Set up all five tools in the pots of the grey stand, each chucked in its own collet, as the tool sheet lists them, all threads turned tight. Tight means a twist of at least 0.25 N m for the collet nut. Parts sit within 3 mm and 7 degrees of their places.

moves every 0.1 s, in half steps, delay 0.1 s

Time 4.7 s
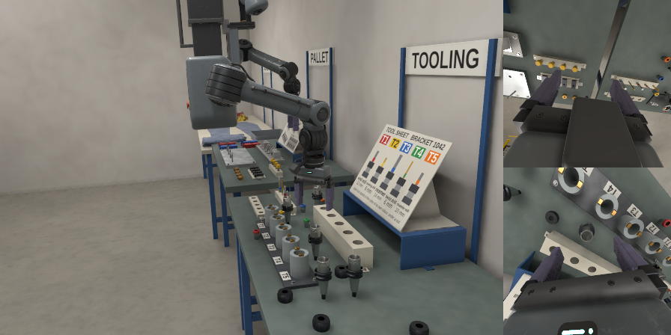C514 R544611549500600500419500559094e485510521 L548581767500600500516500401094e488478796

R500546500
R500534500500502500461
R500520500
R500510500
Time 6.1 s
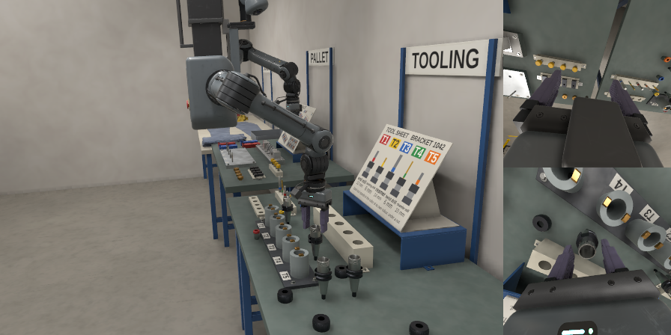C514 R544629549499600500419500559052e492516521 L548581767500600500516500401094e488478796

R500508500
hold
hold
R500500500499500498460
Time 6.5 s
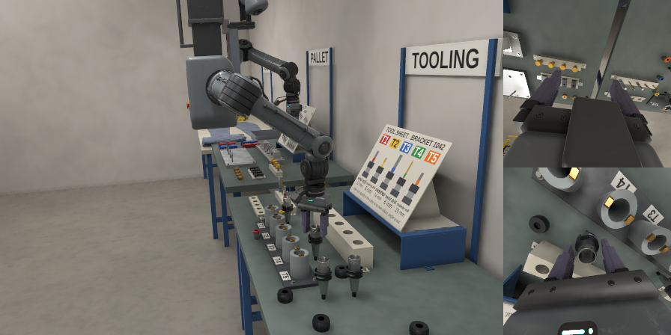C514 R544631549500600500419500559052e492517521 L548581767500600500516500401094e488478796

R500500500499500498460
R500502500500500500460
hold
R500500500500500500461
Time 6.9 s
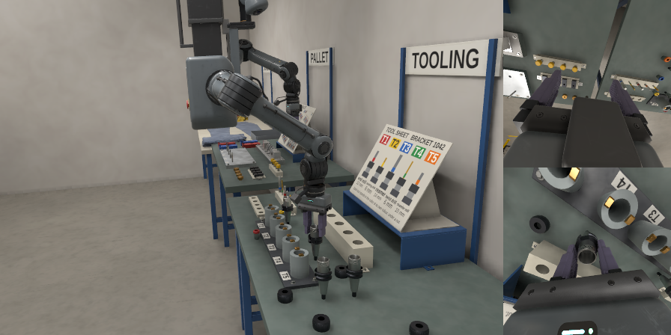C514 R544631549500600500419500559033e492517521 L548581767500600500516500401094e488478796

hold
hold
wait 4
R500476500500488500500
R500448500500476500500
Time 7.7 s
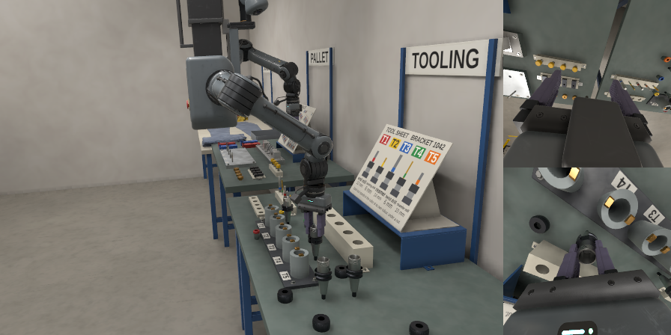C514 R544630549500600500417500556032e491516521 L548581767500600500516500401094e488478796

R500420497500470500500
R496400498500466500500
R483400497500464500500
R466412498500464500500e440466499
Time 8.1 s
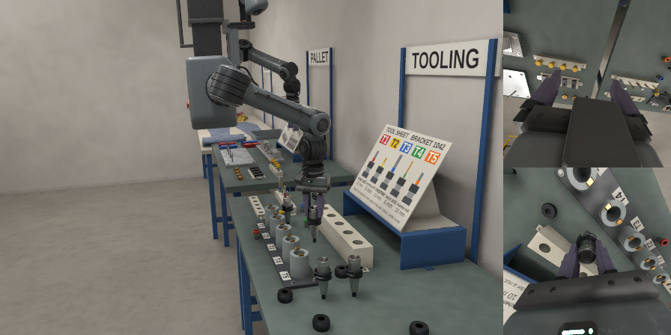C514 R542610549500600500406500534032e483508521 L548581767500600500516500401094e488478796

R448440496500464500500
R435468496500464500500
R434496494501464502500
R444512494501466502500
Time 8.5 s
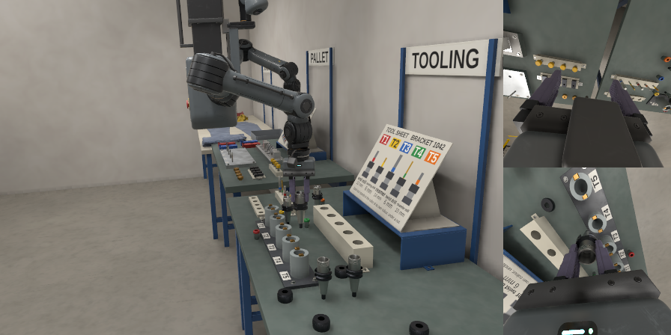C514 R529603548500600500400500506032e469500522 L548581767500600500516500401094e488478796

R465516496500472500500
R484514499500480500500
R497508500500490500500
hold
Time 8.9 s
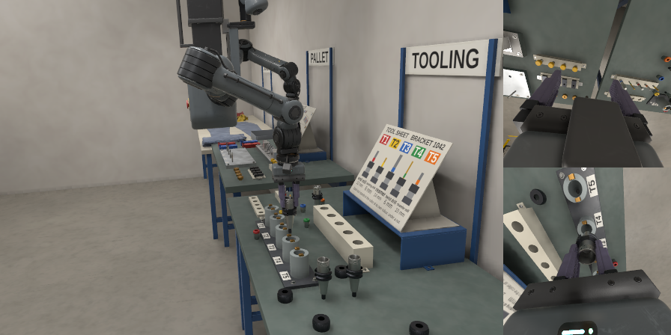C514 R524606548500600500400500491032e467498523 L548581767500600500516500401094e488478796

hold
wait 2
R502518499500502500500
R502542499500504500500
R501554502
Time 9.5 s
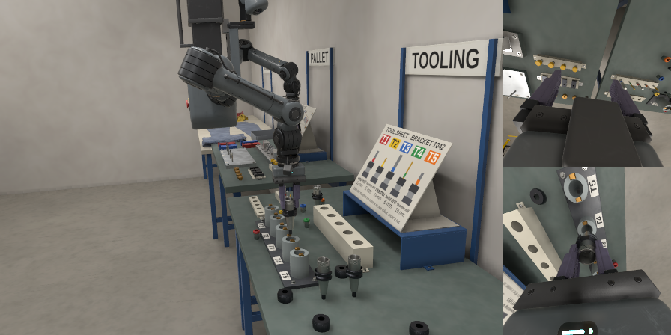C514 R524608547500600500400500491032e468499522 L548581767500600500516500401094e488478796

R500556500
R500552500
R500544500
R502530499
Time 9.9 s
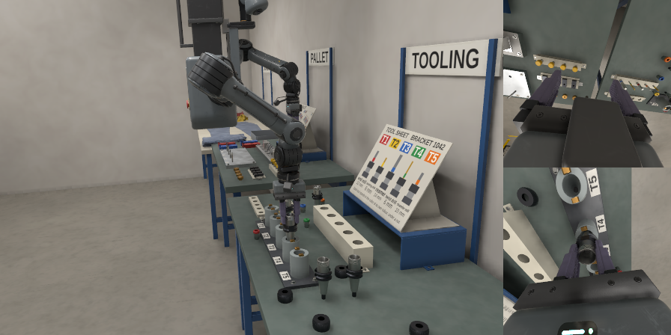C514 R525622548500600500400500492032e476504521 L548581767500600500516500401094e488478796

R499518498
R502512499
R500510500
hold
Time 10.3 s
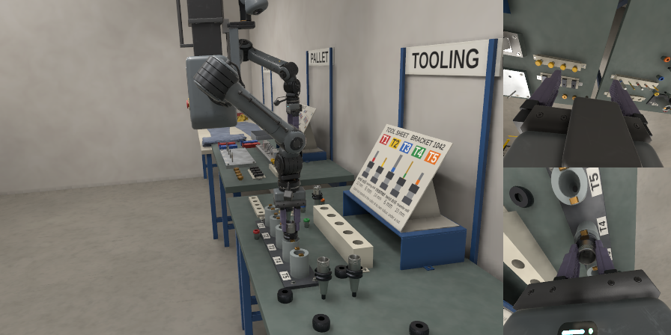C514 R525627547500600500400500493031e478506521 L548581767500600500516500401094e488478796

R500502500
hold
hold
R500504500500500500515
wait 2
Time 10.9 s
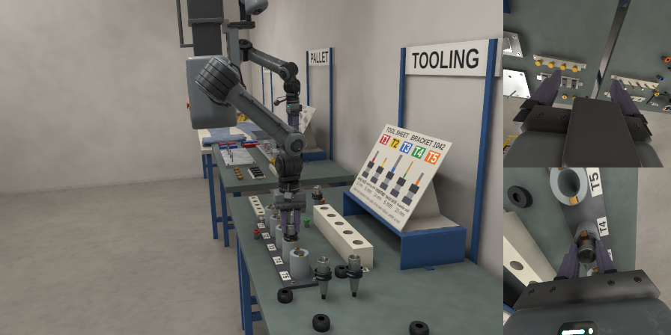C514 R525627547500600500400500493032e478506521 L548581767500600500516500401094e488478796

hold
hold
hold
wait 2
R500480500500490500500
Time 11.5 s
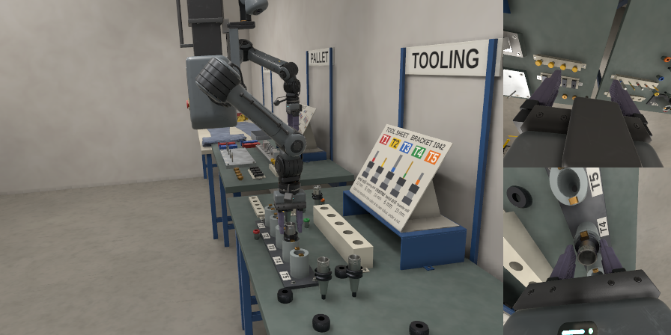C514 R525628547500600500400500492046e478506521 L548581767500600500516500401094e488478796

R500460500500480500500
R499458498500472500500e475486503
R501468494500468500506e480490503
R507478480500468500500e487490502
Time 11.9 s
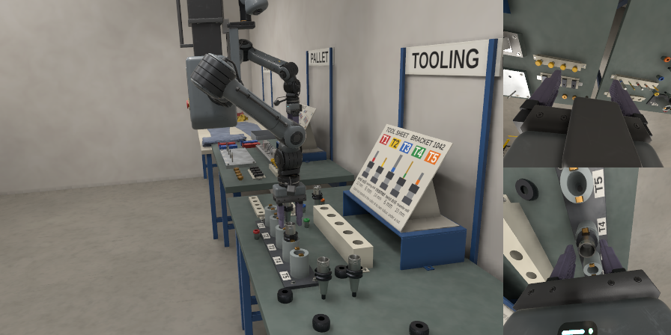C514 R525620547500600500403500476046e474503521 L548581767500600500516500401094e488478796

R515486457500468500500e491494501
R522490432500468500500
R528492413500468500500
R529494404500466500500
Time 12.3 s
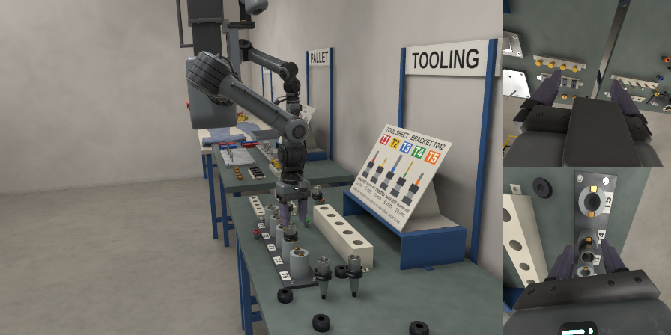C514 R528617536500600500412500453052e472501521 L548581767500600500516500401094e488478796

R531496403500466500500
R531496403500468500500
R531496403499468498500
R530498406499466498500
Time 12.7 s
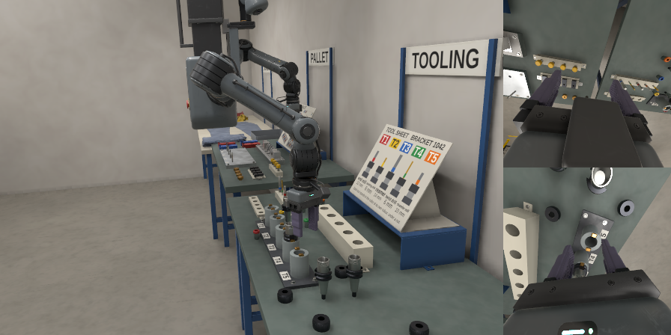C514 R535616514500600501427500432052e477503521 L548581767500600500516500401094e488478796

R527502411498466501500
R523510426498466501500
R517516445499468498500
R509518469499476498500
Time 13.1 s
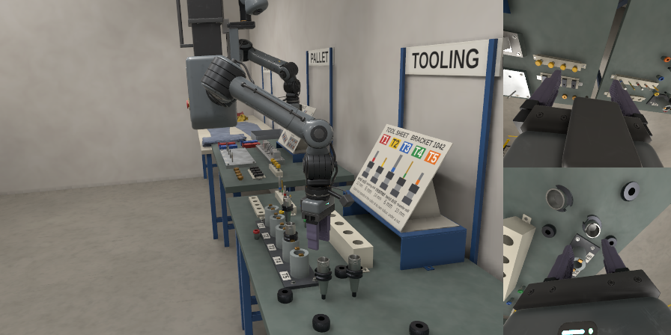C514 R540617498500600500444500417052e483506521 L548581767500600500516500401094e488478796

R505516486500482500500
R502510496
R502504499
hold
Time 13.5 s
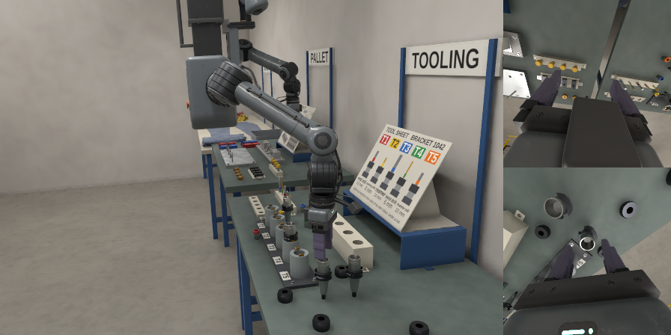C514 R542620493500600501456501410052e486509521 L548581767500600500516500401094e488478796

hold
hold
R499516498
R499532498497500500500
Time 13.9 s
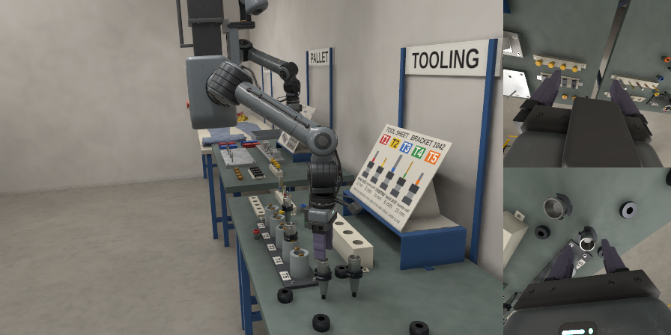C514 R542622493500600500456500410052e487510521 L548581767500600500516500401094e488478796

R498540501
R500540500500500500500
R502530499
R499518498
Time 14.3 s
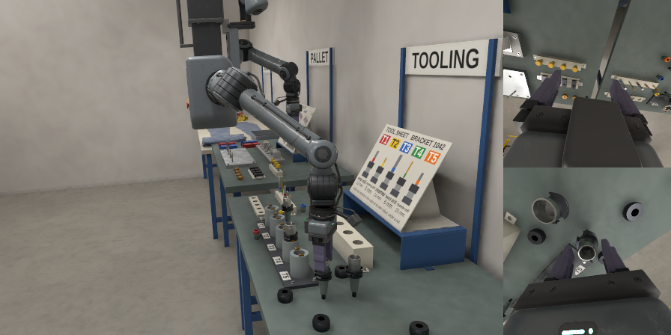C514 R542630493500600500456500410052e490514521 L548581767500600500516500401094e488478796

hold
R500502500
R500500500500500500460
R500500500500500500460
R500502500500500500460
hold
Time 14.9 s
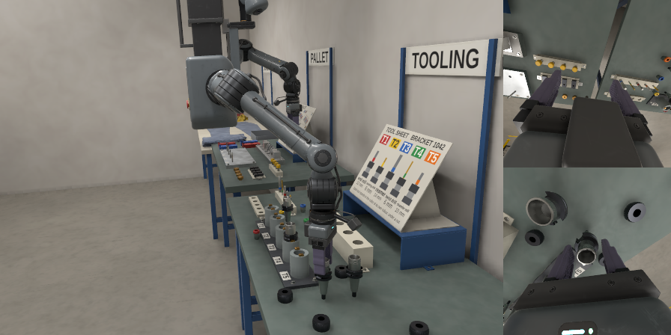C514 R542631493500600500456500410052e490514521 L548581767500600500516500401094e488478796

hold
R500500500500500500460
R500500500500500500468
hold
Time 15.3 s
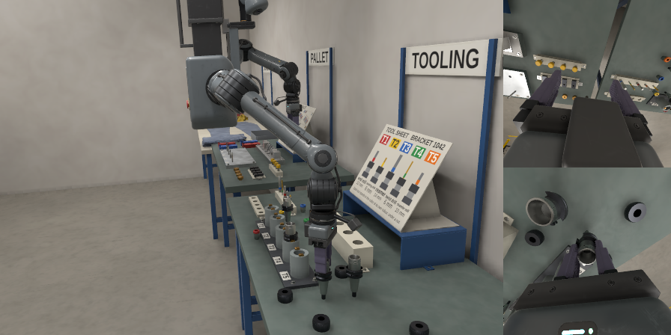C514 R542631493500600500456500410032e490514521 L548581767500600500516500401094e488478796

hold
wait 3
R500482500500510500500
R498466501500522500500
R498458504500528500500
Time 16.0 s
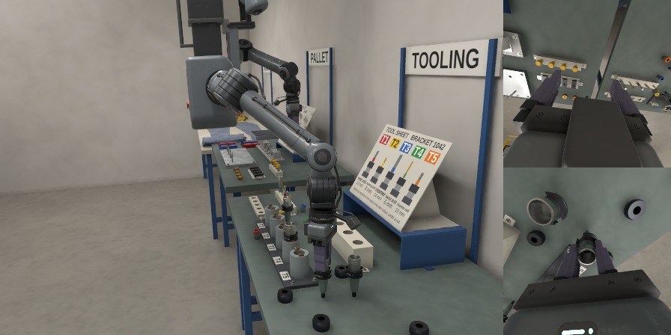C514 R541629493500600500451500413032e490514521 L548581767500600500516500401094e488478796

R495456511500532500500e470480497
R493458518500534500500
R493462520500534500500
R491464521500534500500
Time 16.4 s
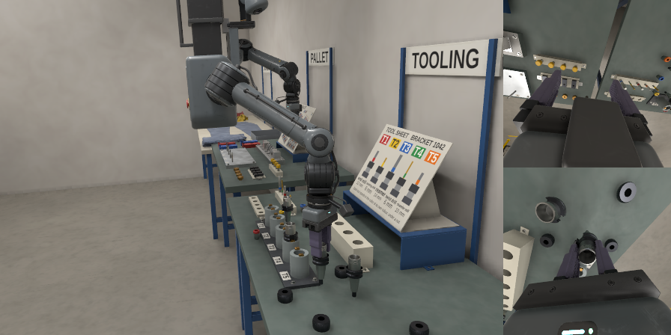C514 R540621496500600500431500427032e484509521 L548581767500600500516500401094e488478796

R492464523500536500500
R488466524500536500500
R489468525500534500500
R489468525500534500500
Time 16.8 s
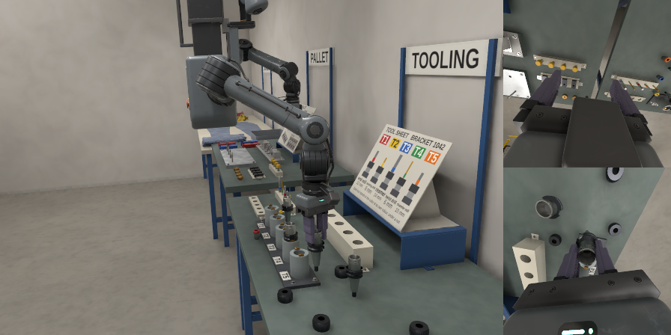C514 R538613502500600499414500449032e478505521 L548581767500600500516500401094e488478796

R488470528500534500500
R488470528500534500500
R488470528500534500500
R488472528502534499500
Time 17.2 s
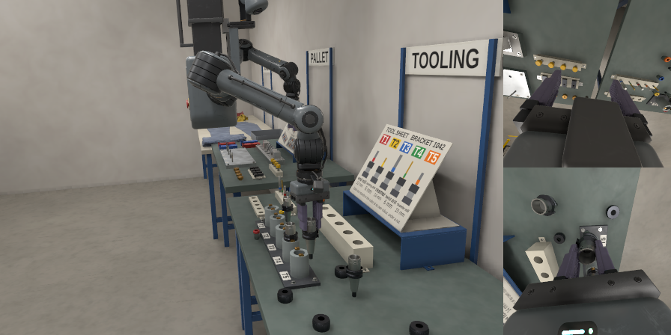C514 R535606509500600499403500476032e471500522 L548581767500600500516500401094e488478796

R487474529502534499500
R487474529500534500500
R486476532501534502500
R485482533501534502500
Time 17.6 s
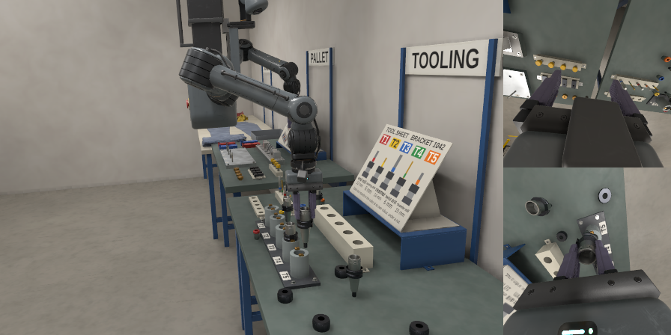C514 R532601516500600500400500503032e466498523 L548581767500600500516500401094e488478796

R486492535500534500500e480504503
R487508529500534500500
R491522521502532499500
R495522511500526500500
